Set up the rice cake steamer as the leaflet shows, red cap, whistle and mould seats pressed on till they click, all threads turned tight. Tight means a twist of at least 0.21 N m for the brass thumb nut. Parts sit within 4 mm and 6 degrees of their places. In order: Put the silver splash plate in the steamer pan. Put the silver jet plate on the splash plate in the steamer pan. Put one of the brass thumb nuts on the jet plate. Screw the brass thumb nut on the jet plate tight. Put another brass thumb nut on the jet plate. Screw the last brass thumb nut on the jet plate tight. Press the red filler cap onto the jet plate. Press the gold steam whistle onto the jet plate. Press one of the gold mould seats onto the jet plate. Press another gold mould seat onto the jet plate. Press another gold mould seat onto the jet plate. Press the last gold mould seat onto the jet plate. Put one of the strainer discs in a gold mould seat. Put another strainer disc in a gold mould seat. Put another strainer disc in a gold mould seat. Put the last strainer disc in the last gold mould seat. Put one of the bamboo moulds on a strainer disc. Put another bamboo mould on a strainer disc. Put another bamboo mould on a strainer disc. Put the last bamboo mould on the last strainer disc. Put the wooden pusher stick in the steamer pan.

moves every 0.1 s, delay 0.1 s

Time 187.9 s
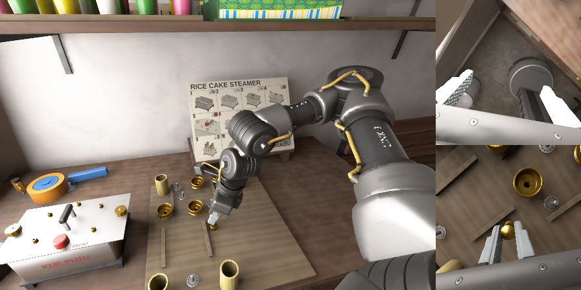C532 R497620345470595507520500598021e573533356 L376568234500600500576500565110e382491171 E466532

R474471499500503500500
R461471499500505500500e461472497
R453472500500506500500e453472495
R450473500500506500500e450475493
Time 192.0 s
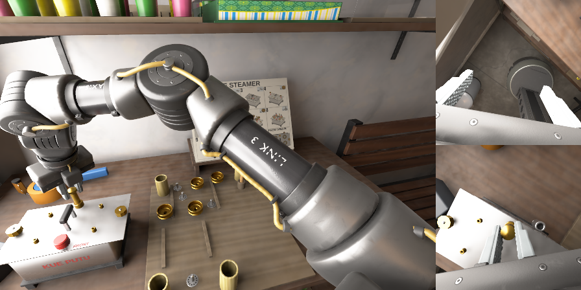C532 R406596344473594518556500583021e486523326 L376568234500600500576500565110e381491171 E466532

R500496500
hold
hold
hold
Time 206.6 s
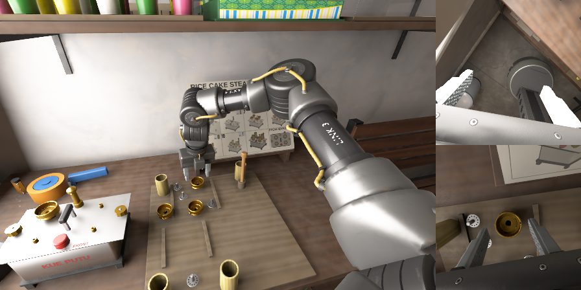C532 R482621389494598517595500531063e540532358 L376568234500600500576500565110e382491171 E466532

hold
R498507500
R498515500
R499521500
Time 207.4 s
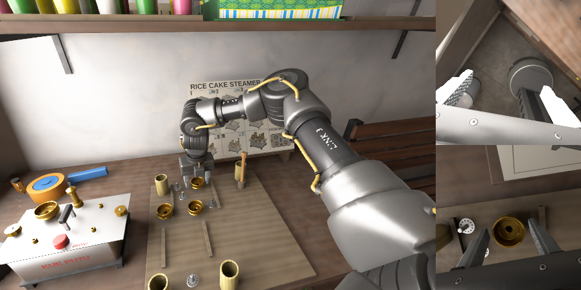C532 R482629389494598517595500532063e539537359 L376568234500600500576500565110e382491171 E466532

R500500500500500500460
R500500500500500500460
R500500500500500500460
R500500500500500500490
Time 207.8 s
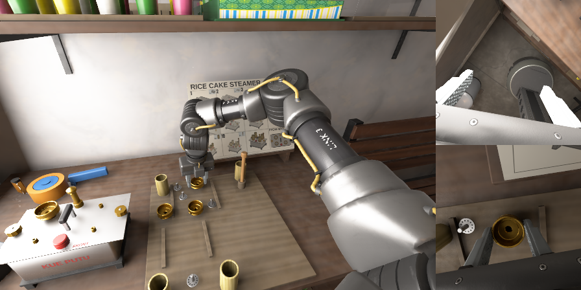C532 R482629389494598517595500531049e539537359 L376568234500600500576500565110e382491171 E466532

R500500500500500500490
R500500500500500500490
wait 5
Re501507502
Re505515504
Re505517504
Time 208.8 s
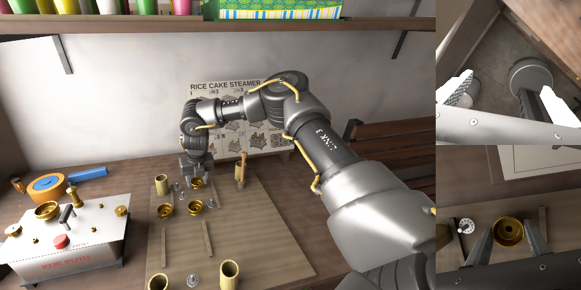C532 R482629389495598517595500532049e539538359 L376568234500600500576500565110e382491171 E466532

R500499500e504516503
R500493498500499500500
R499484495e500488498
R494475483500495500500e498470494
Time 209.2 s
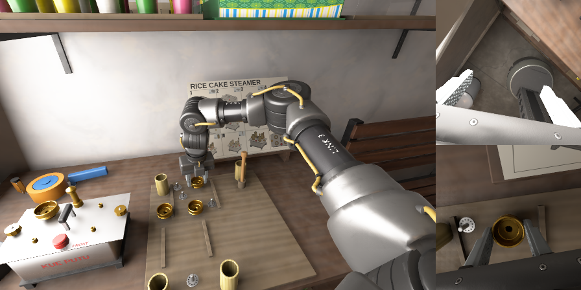C532 R481626388494598516595500532049e541541360 L376568234500600500576500565110e382491171 E466532

R489472467500490500500e497468493
R483471456500486499500
R478472453500485500500
R472473453499483500500
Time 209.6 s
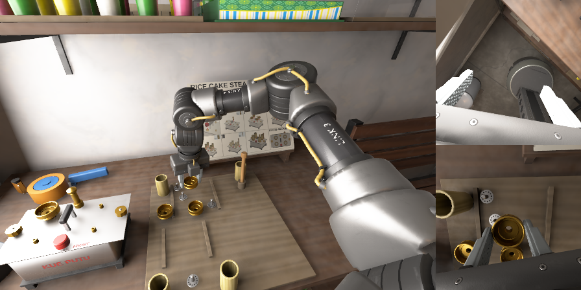C532 R475615373492598516588500548049e539531357 L376568234500600500576500565110e382491171 E466532

R468474455499482500500
R464473458500482499500
R460472460500482500500
R457471464500481500500
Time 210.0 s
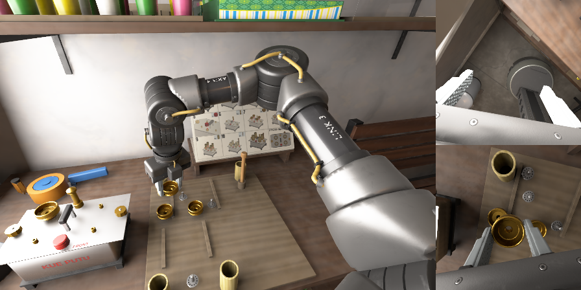C532 R461604355489598513573499568049e528523352 L376568234500600500576500565110e382491171 E466532

R455473468499482500500
R453475470499482500500
R452478471500481500500
R449480472500480501500
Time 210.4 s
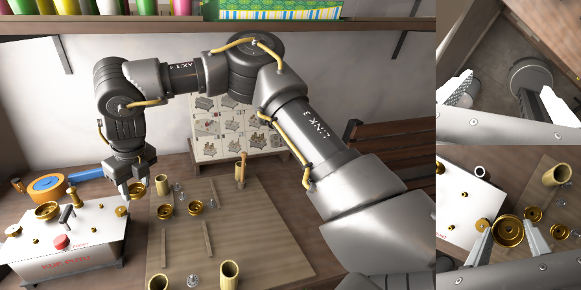C532 R442594343486599509552500585049e512517343 L376568234500600500576500565110e382491171 E466532

R447484472500481501500
R447487473500481501500
R446489472501481500500
R447492471501480500500
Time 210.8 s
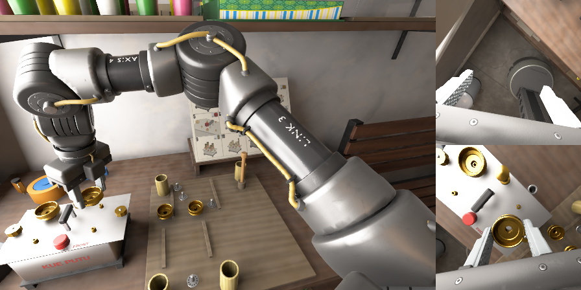C532 R420589331484599504527500596049e493515328 L376568234500600500576500565110e382491171 E466532

R448498469500480501500
R453508470500482501500
R460519473500484501500
R473524481500489501500
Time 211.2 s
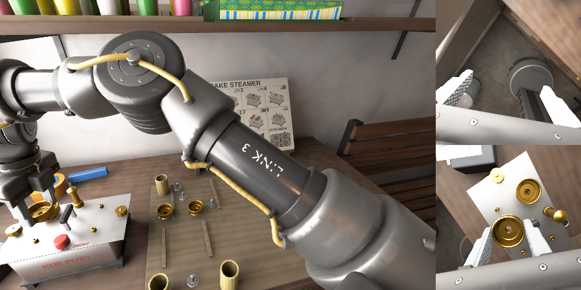C532 R403590321483599500504500600049e479518314 L376568234500600500576500565110e382491171 E466532

R487523491500495501500
R497516498500498500500
hold
hold
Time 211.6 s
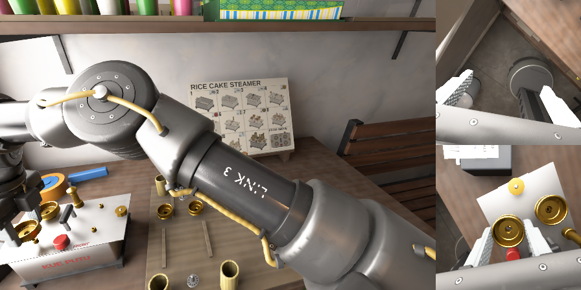C532 R397598316483599499496500600049e472525307 L376568234500600500576500565110e382491171 E466532

hold
hold
hold
hold
hold
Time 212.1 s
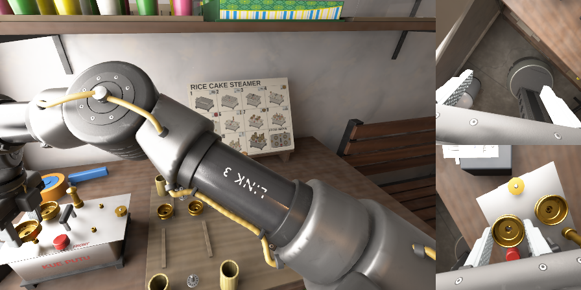C532 R398598317483599499496500600049e472526307 L376568234500600500576500565110e382491171 E466532

R501500500
hold
hold
R501499500
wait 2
R501501500
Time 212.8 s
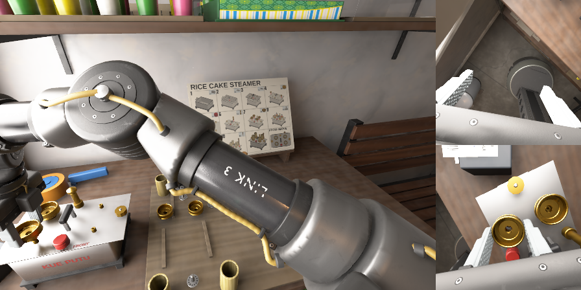C532 R398598317483599499496500600049e473525308 L376568234500600500576500565110e382491171 E466532

R501503500
R501506500
R501507500
R500507500
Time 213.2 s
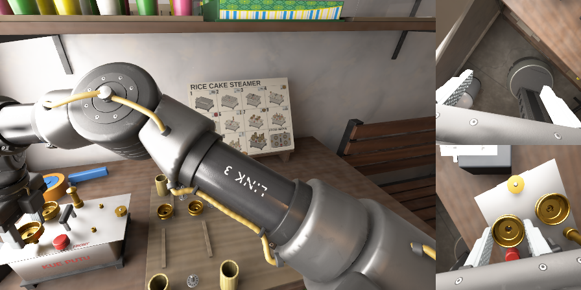C532 R398601317483599499496500600049e473527309 L376568234500600500576500565110e382491171 E466532

R500505500
R501504500
hold
hold
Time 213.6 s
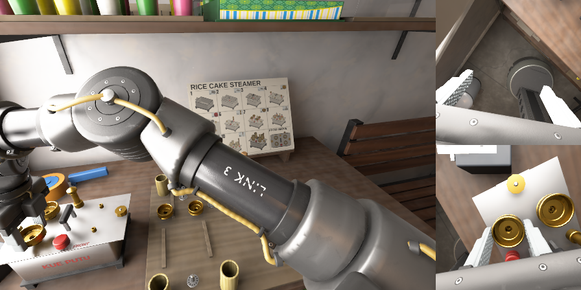C532 R398602317483599499496500600049e473527310 L376568234500600500576500565110e382491171 E466532

hold
R501504500
R501508500
R501510500
R501513500500500500500
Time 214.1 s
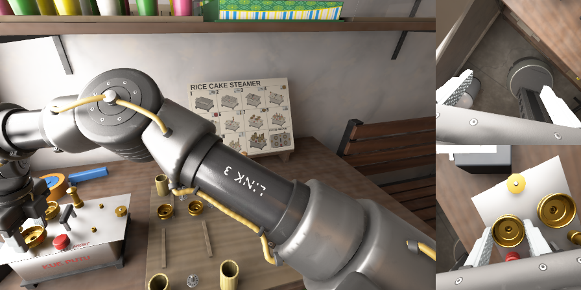C532 R398603317482598499496500600049e473528311 L376568234500600500576500565110e381491171 E466532

hold
R501510500
R501503500
R501497500
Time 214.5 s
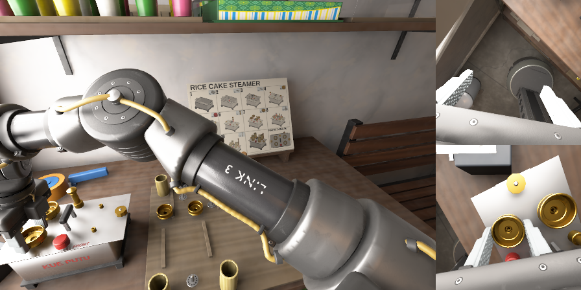C532 R398604317481598499496500600048e473528312 L376568234500600500576500565110e381491171 E466532

R501495500
hold
hold
hold
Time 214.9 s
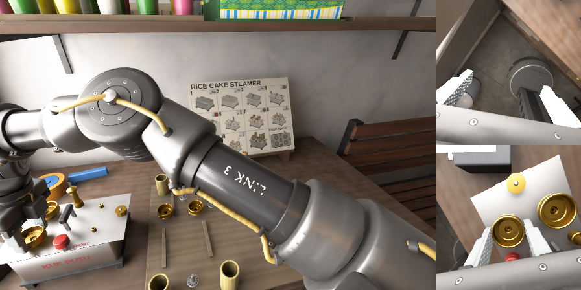C532 R398604317483599499496500600049e473528310 L376568234500600500576500565110e382491171 E466532

hold
R501496500500500500511
hold
R501489500
R503484500
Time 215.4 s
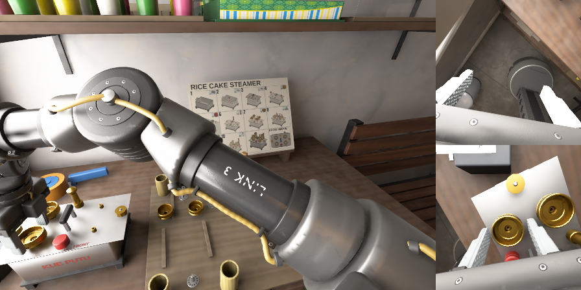C532 R398602317483599499496500600060e473527310 L376568234500600500576500565110e382491171 E466532

R508478504500498500500
R517475510501496499504
R530479519502492498500
R542488526502489496500
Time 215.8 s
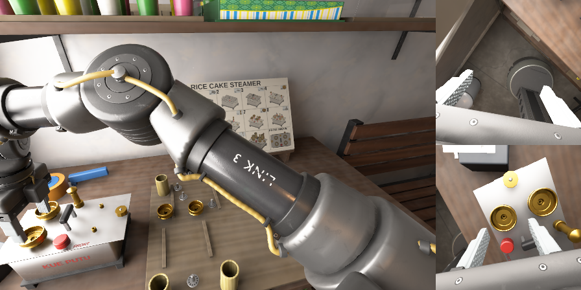C532 R405593321484599500490498600064e479519314 L376568234500600500576500565110e382491171 E466532

R548498530501487496500
R549504531501487496500
R548508530501487496500
R548510530502487495500
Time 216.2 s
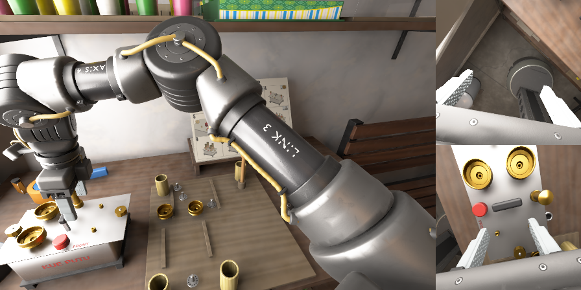C532 R421593331488599500474497597064e490515325 L376568234500600500576500565110e382491171 E466532

R548511530501487495500
R548513530501487496500
R546517529501487496500
R544523527501488496500
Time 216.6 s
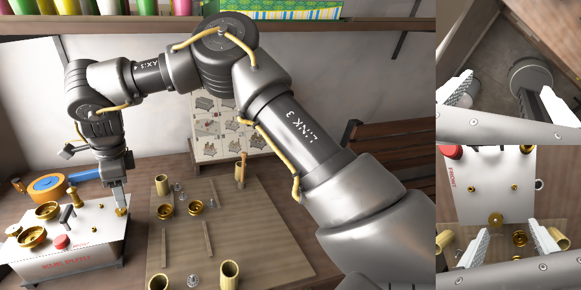C532 R443599345495600500454497589064e508513338 L376568234500600500576500565110e382491171 E466532

R541527525500489496500
R536529523500490497500
R526525517500493498500
R517518510500496498500
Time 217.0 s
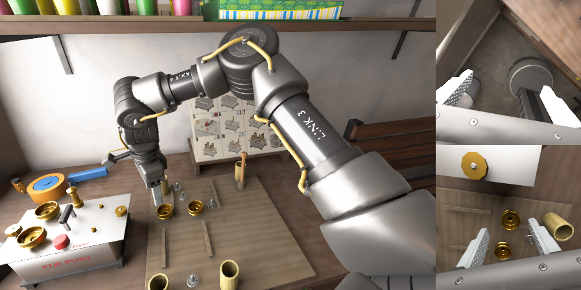C532 R457609354499600500443499582064e515516344 L376568234500600500576500565110e382491171 E466532

R508509504
hold
hold
hold
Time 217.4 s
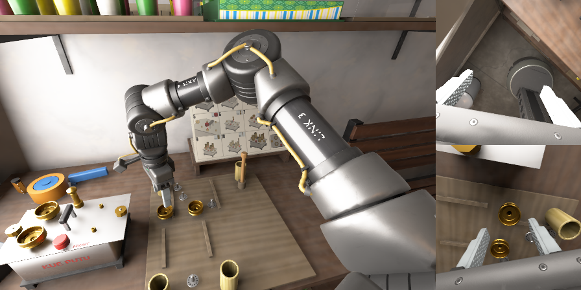C532 R460612356500600500441500581064e517519346 L376568234500600500576500565110e382491171 E466532

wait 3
R499500500
R499500500
hold
hold
R500509500500499500500
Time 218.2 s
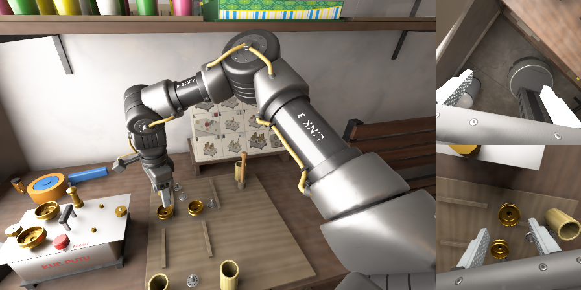C532 R459612356500600500441500581064e517519346 L376568234500600500576500565110e382491171 E466532

R500520500
R500531501
R499536501
R500532501
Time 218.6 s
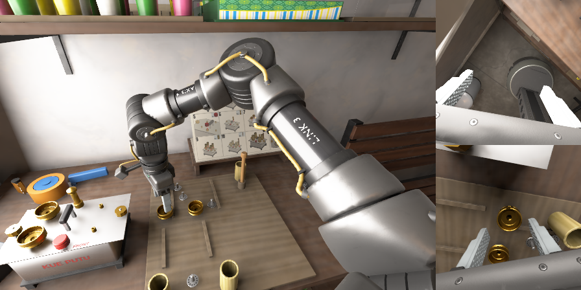C532 R459619356500600500441500580064e516523348 L376568234500600500576500565110e382491171 E466532

R500524500
R500512500
R500504500
hold
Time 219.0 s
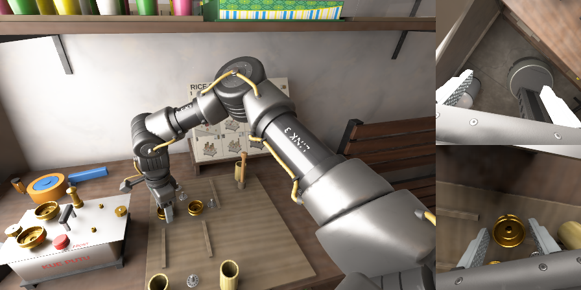C532 R459630356500600500441500580064e514530350 L376568234500600500576500565110e382491171 E466532

R500500500500500500460
R500500500500500500460
R500500500500500500460
R500500500500500500460
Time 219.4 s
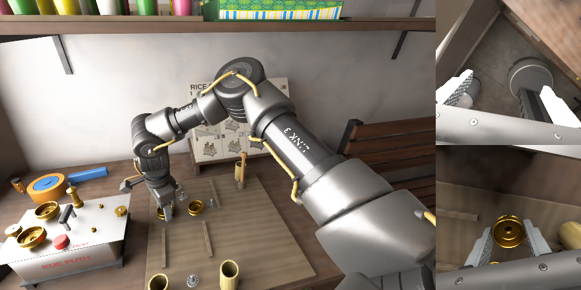C532 R459630356500600500441500580048e514530350 L376568234500600500576500565110e382491171 E466532

R500500500500500500490
R500500500500500500490
R500500500500500500490
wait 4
R500492500
R498482499
R492466496
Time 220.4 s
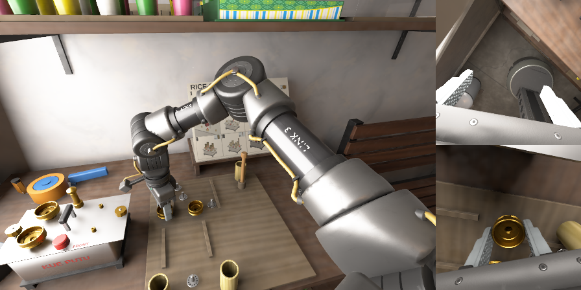C532 R459627356500600500441500580048e514528349 L376568234500600500576500565110e382491171 E466532

R485456493500499500500
R477450491
R472451489
R467455487500499500500
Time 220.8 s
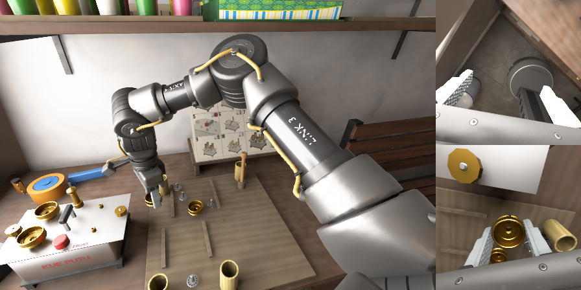C532 R451608353500600500440500580048e509518342 L376568234500600500576500565110e382491171 E466532

R463462485
R456472482500499500500
R452482481
R456492483501499500500
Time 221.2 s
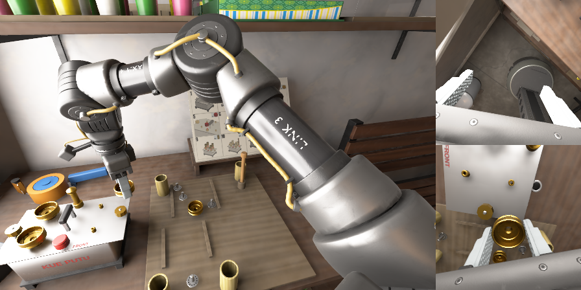C532 R436596347500600499439500579048e499514332 L376568234500600500576500565110e382491171 E466532

R464499486
R478506492
R489511496
R497509499
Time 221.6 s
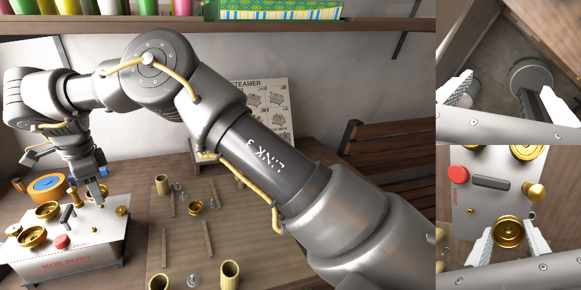C532 R423598342500600501439500579048e484519320 L376568234500600500576500565110e382491171 E466532

R500505500
hold
hold
hold
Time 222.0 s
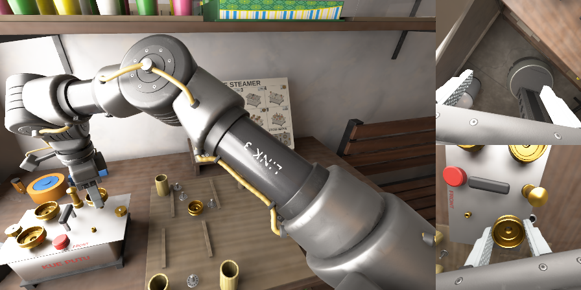C532 R423599342500600500438500579048e484520321 L376568234500600500576500565110e382491171 E466532

R500500500499500500500
R500502501
R500505501
R501507500
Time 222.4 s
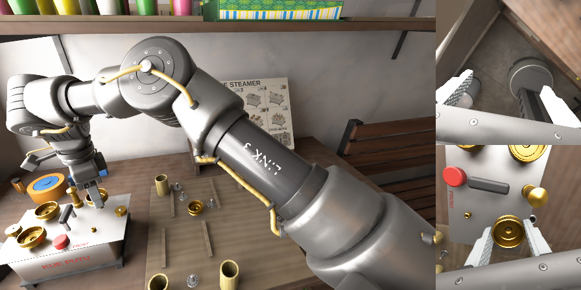C532 R423600342500600499438500579048e483520321 L376568234500600500576500565110e382491171 E466532

R501507500
R500507500
R500504500
hold
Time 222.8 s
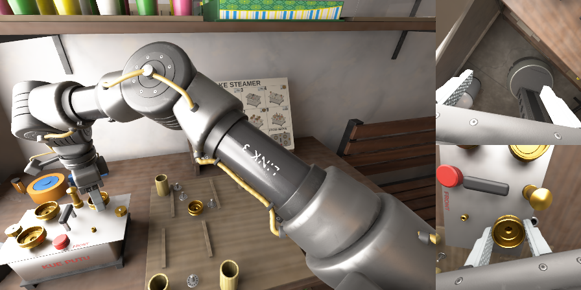C532 R423603342500600499438500579048e483522322 L376568234500600500576500565110e382491171 E466532

hold
R501503500
R501508500
R500511500
R500513500
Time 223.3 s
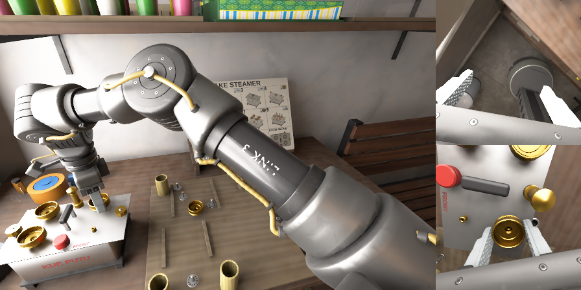C532 R423604342500600500438500579048e483522322 L376568234500600500576500565110e382491171 E466532

hold
R500511500
R500503500
R500496500
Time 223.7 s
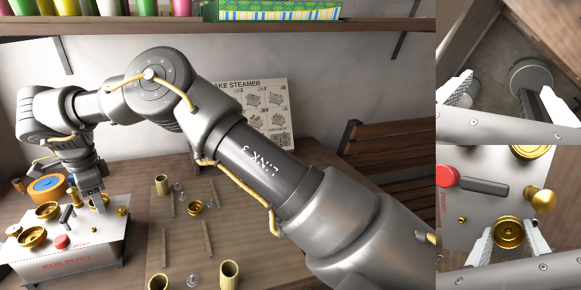C532 R422605342500600500438500579048e483523323 L376568234500600500576500565110e381491171 E466532

R500494500
hold
hold
hold
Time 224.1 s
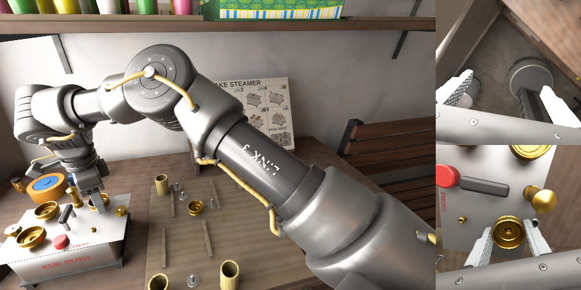C532 R423604342500600500438500579048e483523322 L376568234500600500576500565110e382491171 E466532

hold
R500495500500500500511
hold
R501488500
R503479500500499500500
R510478502500496500500
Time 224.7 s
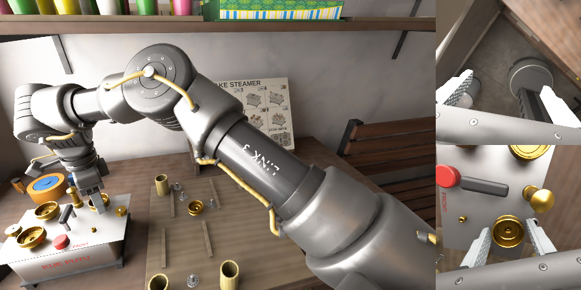C532 R423601342500600500438500579059e484520321 L376568234500600500576500565110e382491171 E466532

R520481506500492500505
R534490511500487500500
R547501514499483500500
R553513516499480500500
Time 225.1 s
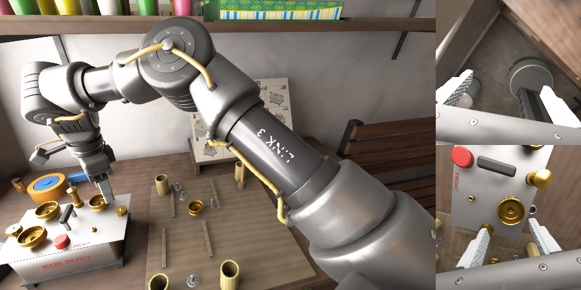C532 R433596345500600500428500570064e497512329 L376568234500600500576500565110e382491171 E466532

R553520516500480500500
R552526515500480499500
R551527514500480499500
R550528514500481500500e542513527
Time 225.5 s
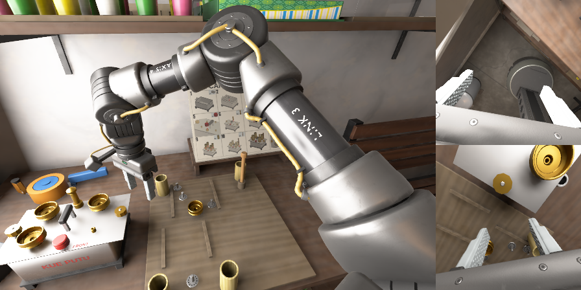C532 R454604351500600500411500546064e515512341 L376568234500600500576500565110e382491171 E466532

R551528515500481500500
R550528515500481500500
R547527514500482499500e539518520
R536523510500486499500e531519517
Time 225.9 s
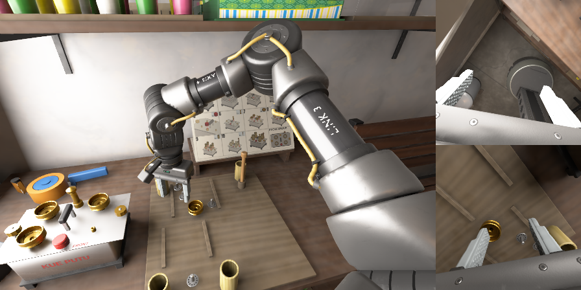C532 R474615357499600500402499520064e532518351 L376568234500600500576500565110e382491171 E466532

R523516506500491500500
R511508503500496500500
hold
hold
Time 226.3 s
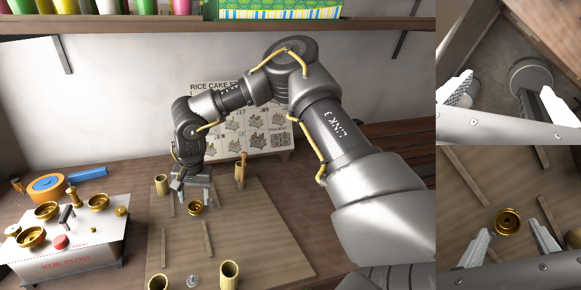C532 R483621360500600500400500509064e537522354 L376568234500600500576500565110e382491171 E466532

hold
hold
R500508500
R500516500
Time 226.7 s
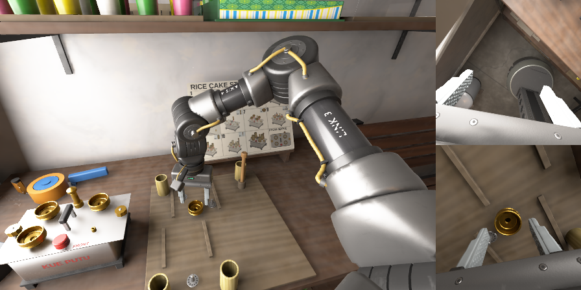C532 R483621360500600500400500509064e537522354 L376568234500600500576500565110e382491171 E466532

R501521500
R501520500
R500512500
hold
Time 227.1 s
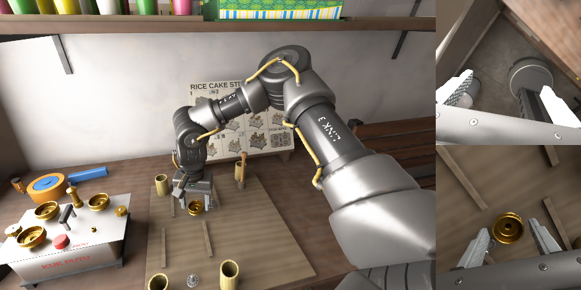C532 R483629360500600500400500509064e536526355 L376568234500600500576500565110e382491171 E466532

R500500500
R500500499500500500460
R500500500500500500460
R500500500500500500460
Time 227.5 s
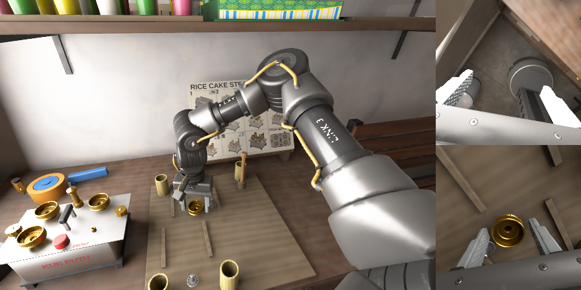C532 R483630360500600500400500510062e536527356 L376568234500600500576500565110e382491171 E466532

R500500500500500500460
R500500500500501500490
R500500500500500500490
R500500500500500500490
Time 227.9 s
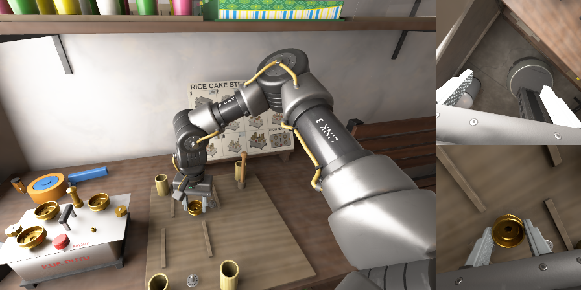C532 R483630360500600500401500510048e536527356 L376568234500600500576500565110e382491171 E466532

hold
hold
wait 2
R499492499
R496483497500502500500
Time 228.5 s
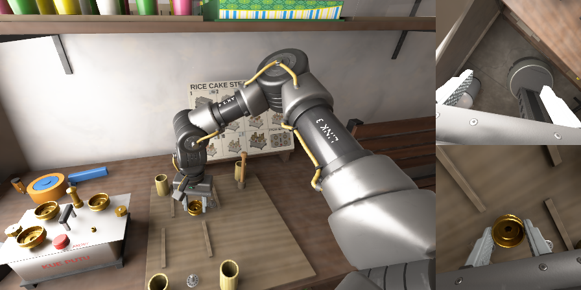C532 R483629359500600500400500510048e536527355 L376568234500600500576500565110e382491171 E466532

R486473491500506500500
R476468485500510499500
R468466480500513499500
R462466476500515500500
